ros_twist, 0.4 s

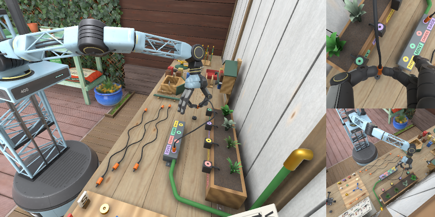R 1002 232 124, 28 -32 -91, -86 -50 -9, 8, tips 0 -18 158, 30 96 176, 0 13 160, -30 95 176. Camera 1020 -504 586, -23 79 -56, 95 31 5

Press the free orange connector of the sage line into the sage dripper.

twist: {linear: {x: 0.101, y: -0.148, z: 0.070}, angular: {x: -0.72, y: -0.55, z: 0.66}}
gripper: {position: 0.000}
thumb: {thumb_x: 0.000, thumb_y: 0.000, thumb_z: 0.000}
index: {index_x: 0.000, index_y: 0.000, index_z: 0.000}
middle: {middle_x: 0.000, middle_y: 0.000, middle_z: 0.000}
ring: {ring_x: 0.000, ring_y: 0.000, ring_z: 0.000}
